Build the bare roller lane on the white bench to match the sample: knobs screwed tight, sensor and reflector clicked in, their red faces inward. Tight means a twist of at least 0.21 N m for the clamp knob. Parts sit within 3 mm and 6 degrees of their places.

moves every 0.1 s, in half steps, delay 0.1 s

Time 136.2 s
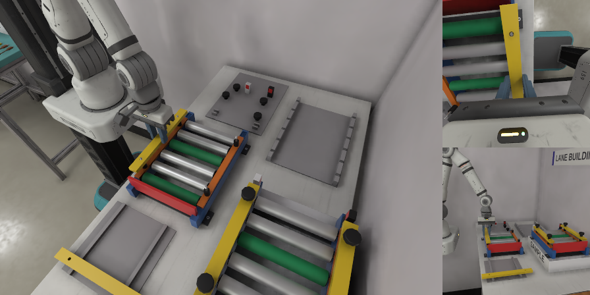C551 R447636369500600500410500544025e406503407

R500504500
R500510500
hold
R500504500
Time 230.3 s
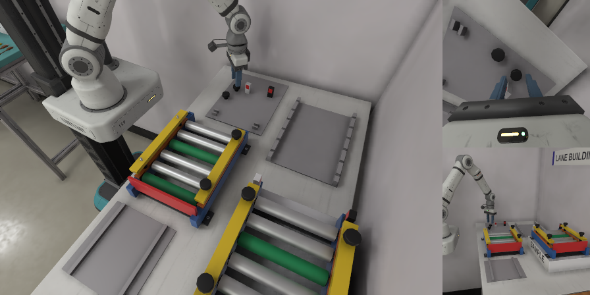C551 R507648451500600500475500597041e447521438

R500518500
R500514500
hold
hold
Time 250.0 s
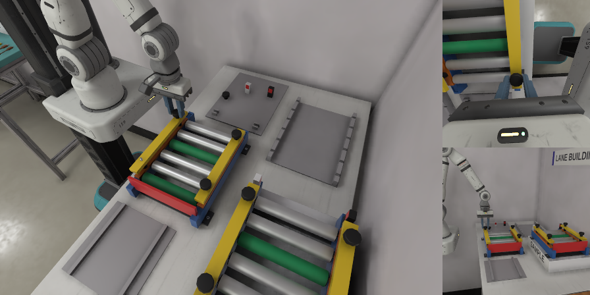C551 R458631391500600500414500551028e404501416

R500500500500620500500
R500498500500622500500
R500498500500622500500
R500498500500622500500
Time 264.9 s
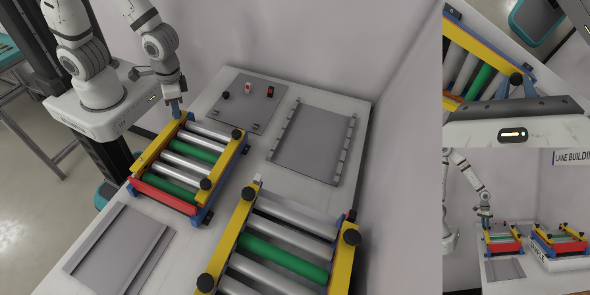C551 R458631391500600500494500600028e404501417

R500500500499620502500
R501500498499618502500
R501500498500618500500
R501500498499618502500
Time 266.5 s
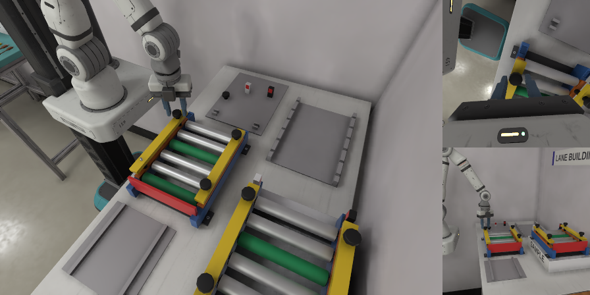C551 R458631391500600500600500498038e404501416

R502470504500498500503
R515462516500490500500
R529466535500480500500
R546484558500472500500
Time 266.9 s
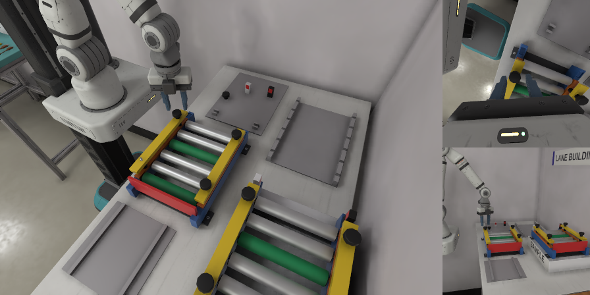C551 R460625393500600500600500502041e400500418

R560504576500466500500
R569518585500462500500
R570526586501462498500
R569528585503462500500
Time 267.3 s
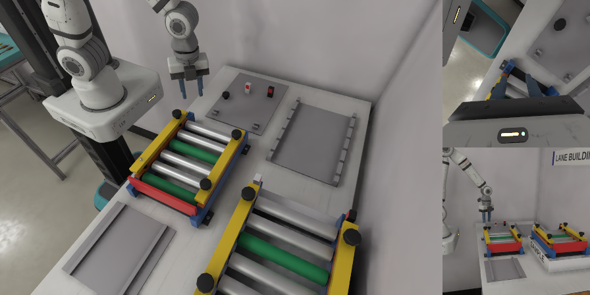C551 R474627410500600499596500529041e409502421

R569528585503460500500
R569530585501460498500
R569532585501462498500
R564538581501462498500
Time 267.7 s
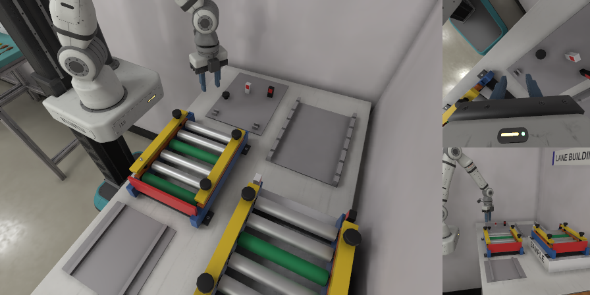C551 R487632427500600499585500553041e423506426

R560546573502464501500
R543548553500472500500
R526544532501480498500
R510528513
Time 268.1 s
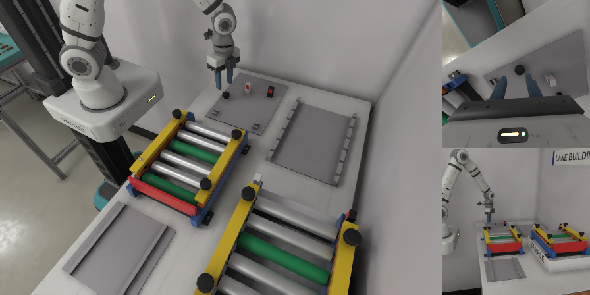C551 R496640438499600499574501568041e434511430

hold
hold
hold
R500522500
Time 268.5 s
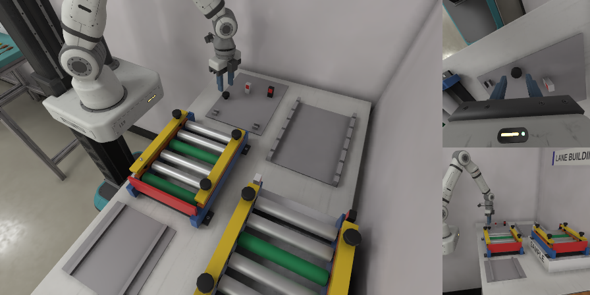C551 R496643439500600500572500570041e437513431

R500544500
R499548502
R500532500
R500518500500498500500
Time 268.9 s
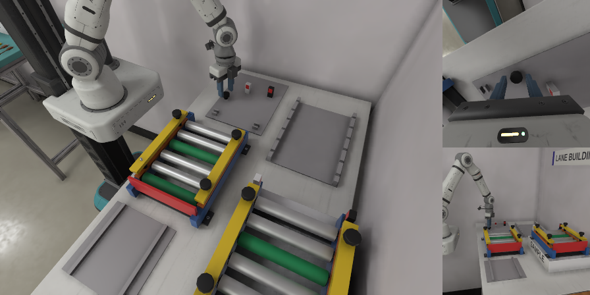C551 R496651439500600500572500570041e442516432

R500514500
hold
hold
hold
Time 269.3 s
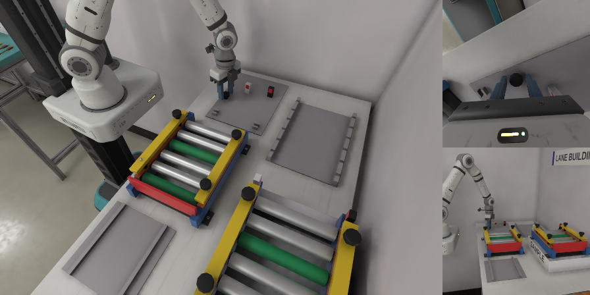C551 R497652439500600500571500570041e444517432

R500500500500500500460
hold
hold
hold
hold
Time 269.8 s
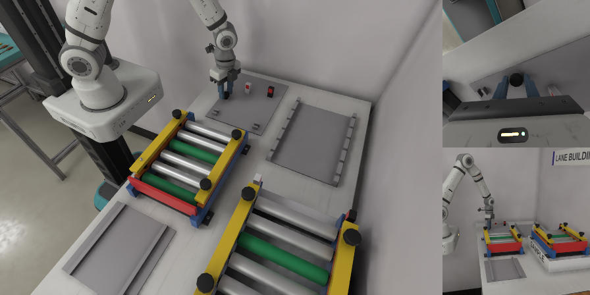C551 R497653439500600500571500570029e444518432

hold
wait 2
R500474500
R498444499500498500500
R495410494500488500500
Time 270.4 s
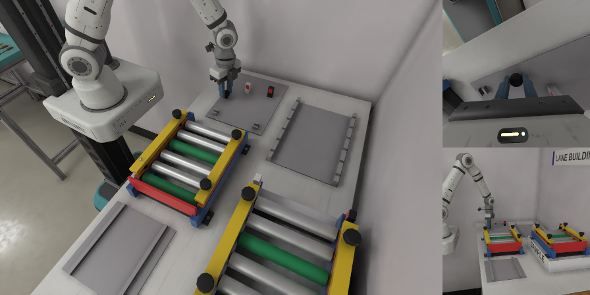C551 R497648439500600500571500571028e440515432

R489394484500474500500
R478394463500466500500
R461408443500462500500
R446438422500460500500
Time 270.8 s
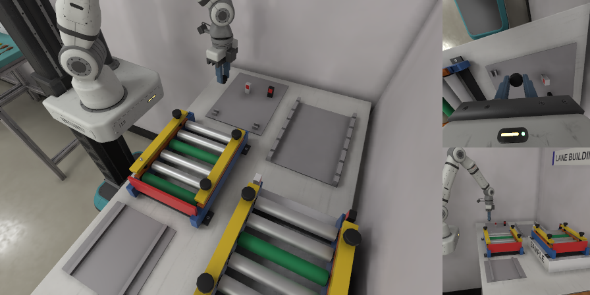C551 R492628433501600500554499584028e423506427

R439462408499458502500
R435482400499458502500
R433488399499458502500
R432492398499458502500
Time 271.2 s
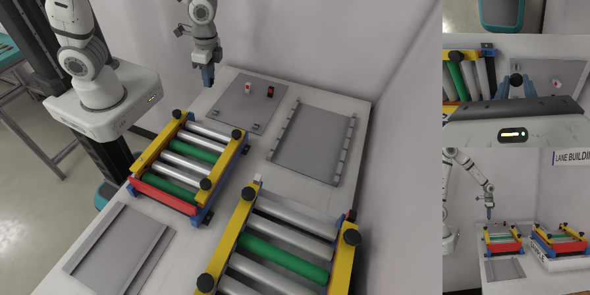C551 R480622414501600501528499596028e410502422

R432494398499458502500
R433494396499458502500
R432494398499458502500
R432492398497458500500
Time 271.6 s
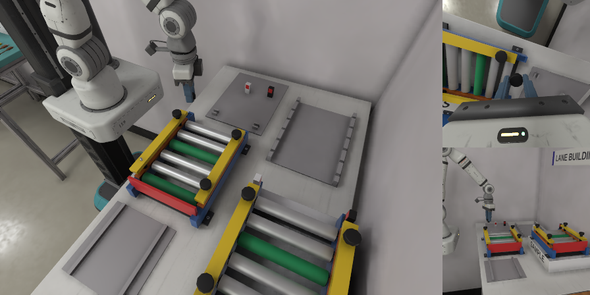C551 R466620393500600501499499600028e401500419

R432494398497458500500
R433492396499458502500
R433494396499458502500
R435494398499458502500
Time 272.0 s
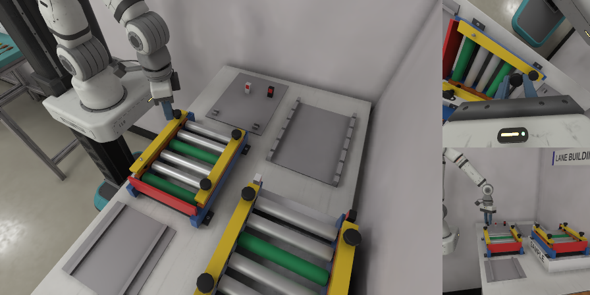C551 R453619373500600501471499596028e397500417

R433498399497458500500
R437514402497458500500
R441534410499460502500
R458548436499468502500
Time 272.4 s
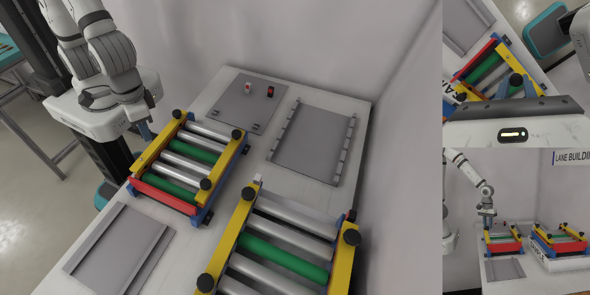C551 R442620356500600500448500585027e397500413

R478552466499478502500
R492536487498488499500
hold
hold
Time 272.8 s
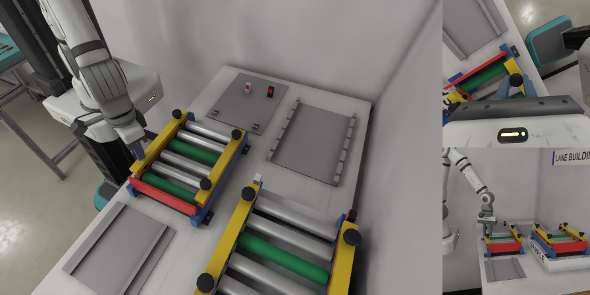C551 R438628350500600500436500577027e401503403

hold
hold
R500500500
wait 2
R500504500
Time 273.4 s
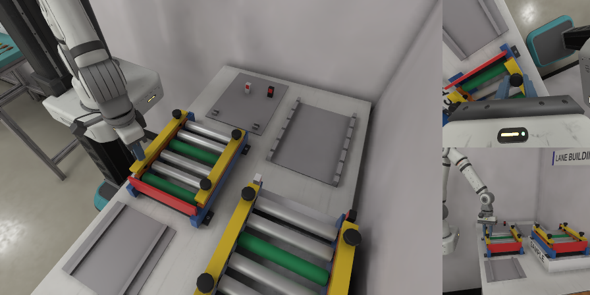C551 R437628350501600500436500577028e401503403

R500508500
R500516500
R499514502
hold
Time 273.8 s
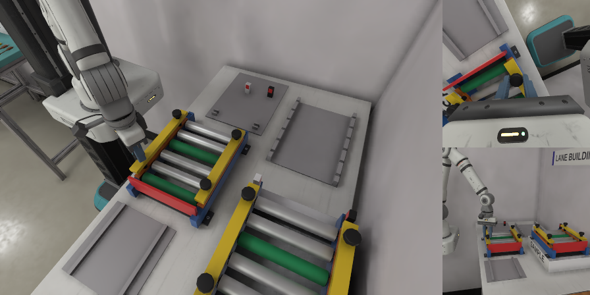C551 R437631350500600500436500577028e402503402

R502502501
hold
hold
R502502501500546500500
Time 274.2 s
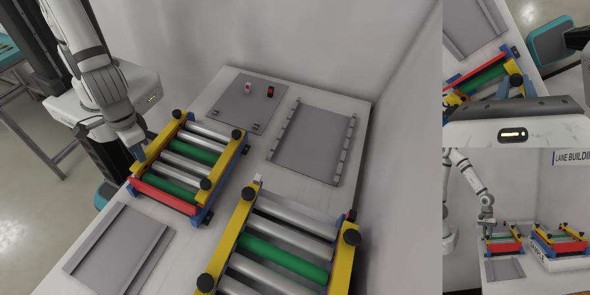C551 R437631350500600500436500577028e402503402

R502502501500592500500
R502502501502620501500
R502502501502622501500
R500502500500622500500
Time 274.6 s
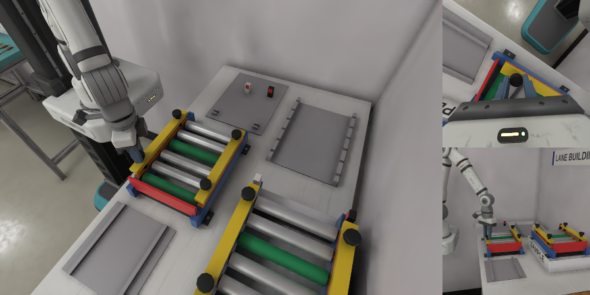C551 R437631350500600500502500600027e402503402

R500502500500622500500
R501502498502622501500
R501502498502622501500
R501502498500622500500
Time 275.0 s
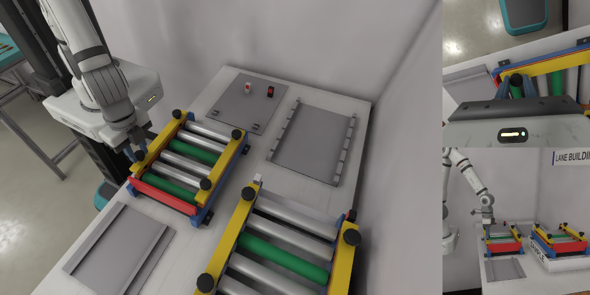C551 R437631350500600500575500566027e402503401

R501502498499624502500
R500502497499624502500
R500502497499622502500
R500502497499622502500
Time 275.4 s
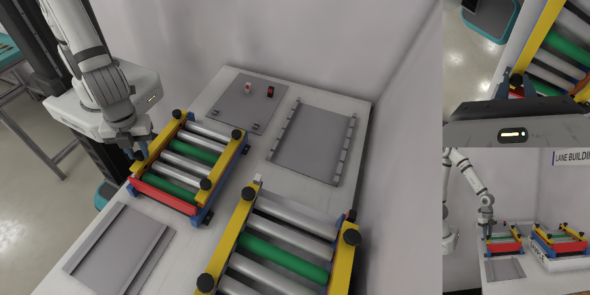C551 R438631350500600500599500489027e402503401

R500500497499622502500
R498500499499622502500
R498500499500622503500
R498500499500622503500
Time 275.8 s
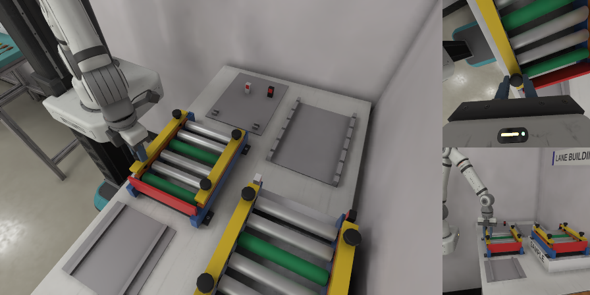C551 R438631350501600500558500419028e402503402

R498500499500622503500
R498500499500622503500
R497500500502622501500
R497500500502622501500
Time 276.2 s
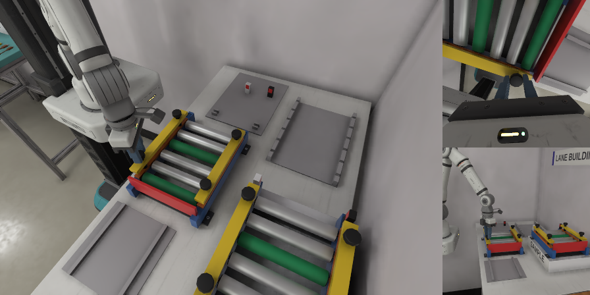C551 R438631350500600500479500402028e402503402

R497500500502614501510
R499500502502576501500
hold
R502500501500506500500
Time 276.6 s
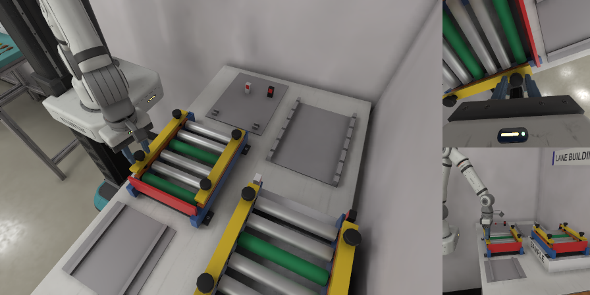C551 R438631350500600500431500428038e402503401

hold
hold
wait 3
R500500500500452500500
R500500500500406500500
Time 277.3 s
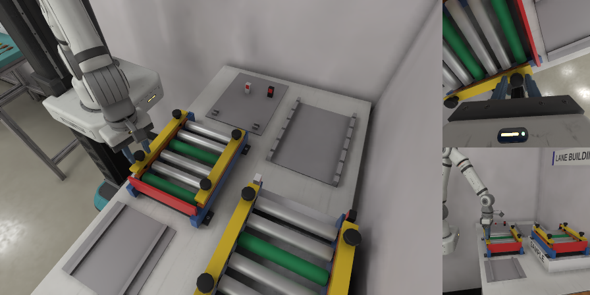C551 R438631350500600500431500428038e402503401

R500500500500380500500
R500500500500380500500
R500500500501380498500
R500498500501380498500
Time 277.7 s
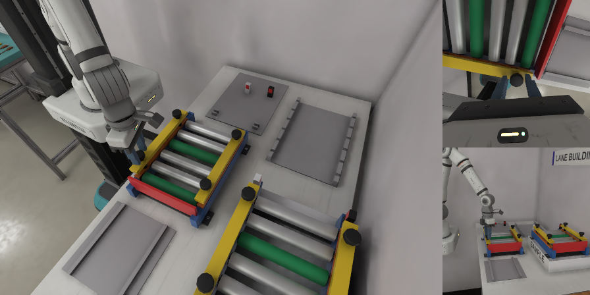C551 R438631350500600500506500400038e403503401

R500498500500378500500
R500500500500378500500
R500500500500378500500
R498500499501380498500
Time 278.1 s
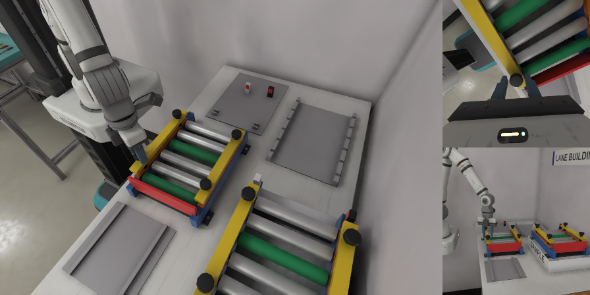C551 R438631350500600500571500430038e402503402

R500500500501380498500
R500500500500378500500
R500500500500378500500
R500500500500378500500
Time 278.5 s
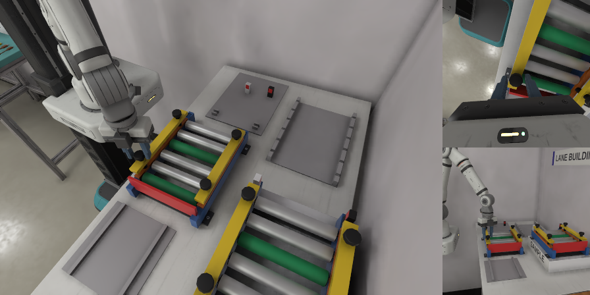C551 R438631350500600500599500516038e402503401

R500500500500380500500
R500500500500380500500
R500498500500378500500
R500498500500378500500
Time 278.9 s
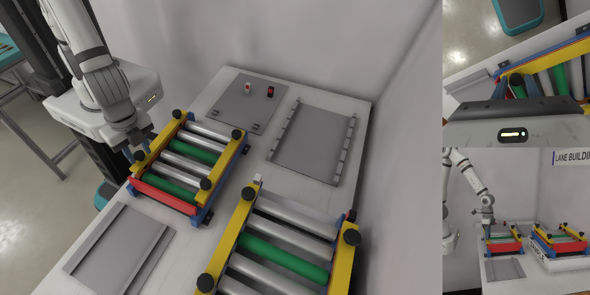C551 R438631350500600500555500584038e402503401

R500500500500378500500
R500500500500380500500
R500500500500380500500
R500500500501380498500
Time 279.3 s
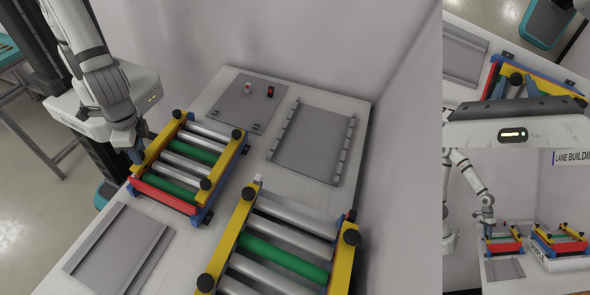C551 R438631350500600500474500597038e402503402

R500500500501378498500
R500500500500378500500
R500500500500378500500
R499500502500378500500
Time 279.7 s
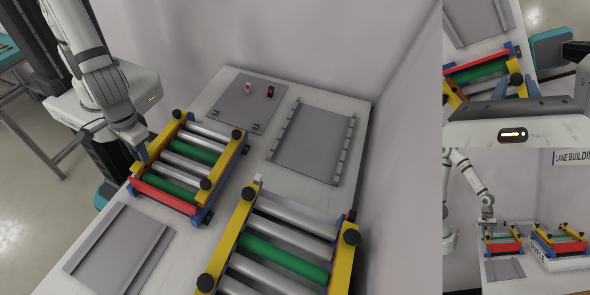C551 R438631350500600500411500545038e403503401

R500500500500380500500
R500498500500388500500
R500498500501426498500
R500500500501468498500
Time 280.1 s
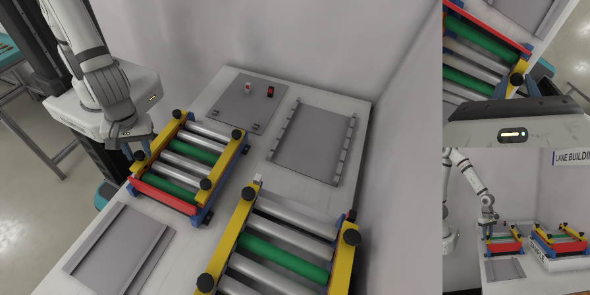C551 R438631350499600500403499476038e403503401

hold
R500500500500500500462
hold
hold
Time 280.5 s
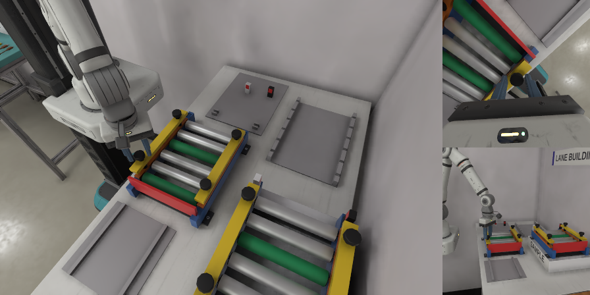C551 R438631350500600500407500463037e402503401

hold
hold
hold
R502500501500508500500
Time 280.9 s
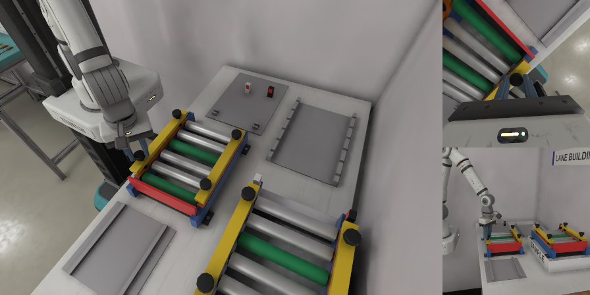C551 R438631350500600500407500463028e402503401

R502500501500546500500
R502500501500590500500
R502500501499616502500
R502500501499622502500
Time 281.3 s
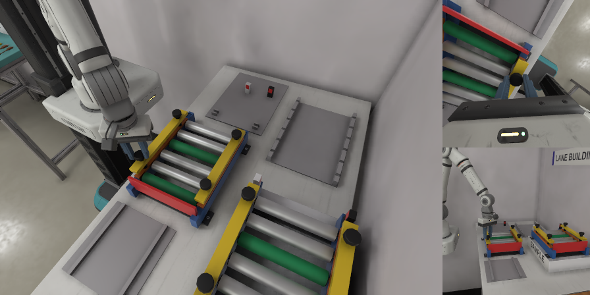C551 R438631350500600500400500501028e402503401

R502500501499622502500
R502500501500622500500
R502500501500622500500
R502500501502622501500
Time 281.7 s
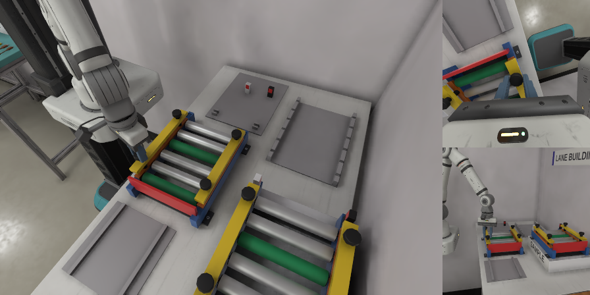C551 R438631350500600500442500581028e402503402

R502500501502622501500
R502500501500622500500
R502500501500622500500
R502498501500624500500
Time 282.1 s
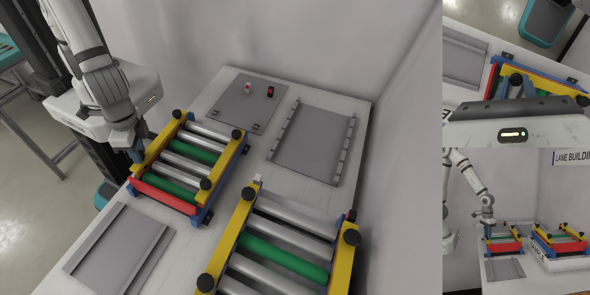C551 R438631350500600500521500598028e402503401

R502498501500624500500
R502498501500622500500
R502498501500622500500
R502498501500622500500
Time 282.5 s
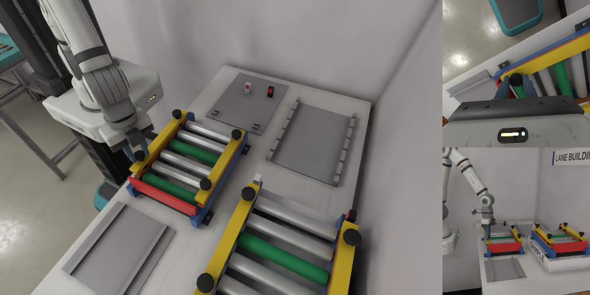C551 R438631350500600500587500550028e402503401

R502498501500622500500
R502498501500622500500
R502498501500622500500
R502498501500624500500
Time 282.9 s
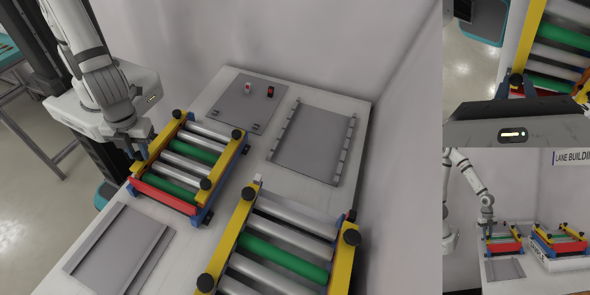C551 R438631350500600500598500479028e402503401

R502498501502624501500
R502498501502622501500
R502498501500622500500
R502498501500622500500
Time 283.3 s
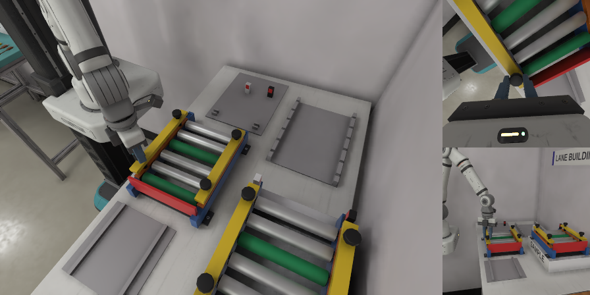C551 R438631350500600500541500409028e402503401

R502498501502622501500
R502498501500622500500
R502498501500622500500
R502498501500614500510
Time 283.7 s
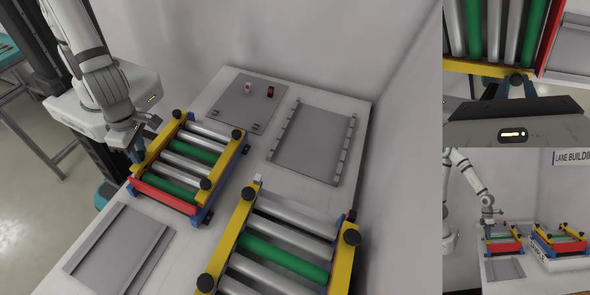C551 R438631350500600500460500409028e402503401

R502498501500576500509
hold
R500498500500506500500
hold
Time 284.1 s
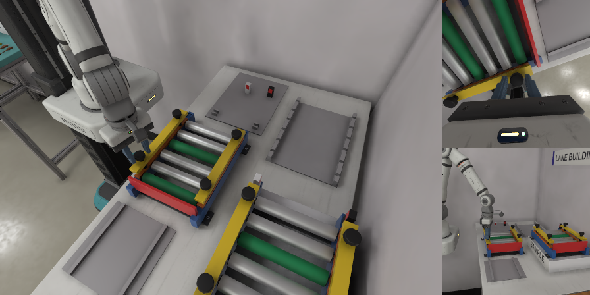C551 R438631350500600500431500427037e402503402

R500500500
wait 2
R500500500500454500500
R500500500500408500500
R500500500500380500500
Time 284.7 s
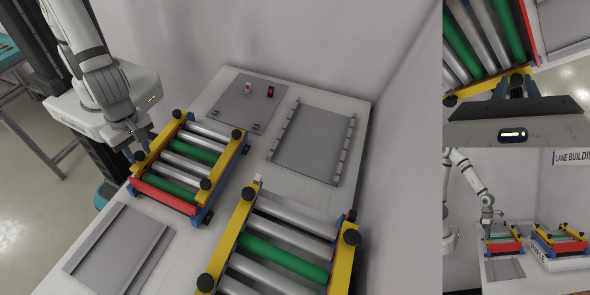C551 R438631350500600500447500415037e402503401

R500500500500378500500
R500500500501378498500
R500498500501380498500
R500498500500380500500
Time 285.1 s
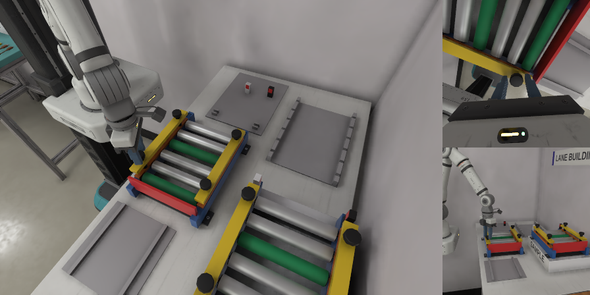C551 R438631350500600500527500404037e402503401

R500500500500378500500
R499500502500378500500
R498500499500380500500
R500498500500380500500
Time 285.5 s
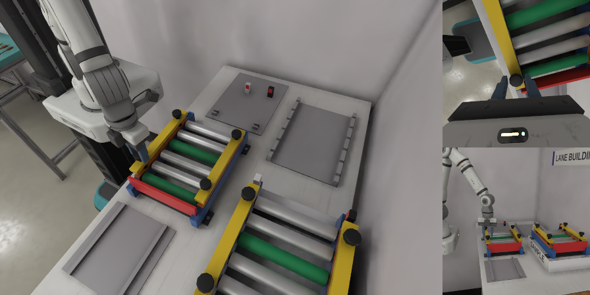C551 R438631350500600500590500455037e402503402

R500500500500378500500
R500500500502378501500
R500500500500380500500
R500500500501380498500
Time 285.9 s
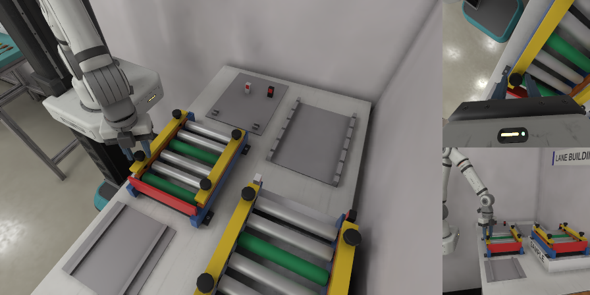C551 R438631350500600500593500537037e402503402

R500500500501378498500
R500500500500378500500
R500500500500378500500
R500500500500380500500
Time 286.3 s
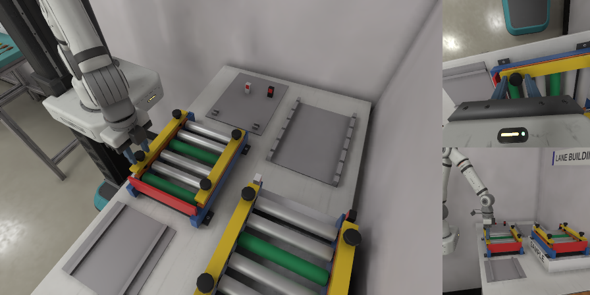C551 R438631350500600500535500594037e402503401

R500500500500380500500
R500498500500380500500
R500498500500378500500
R500500500500378500500
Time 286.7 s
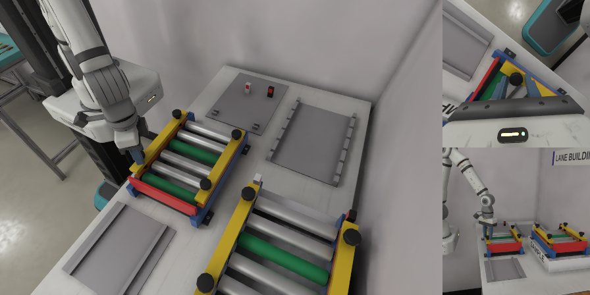C551 R438631350500600500455500589037e402503401

R500500500501378498500
R500500500501380498500
R498500499501380498500
R500500500500380500500
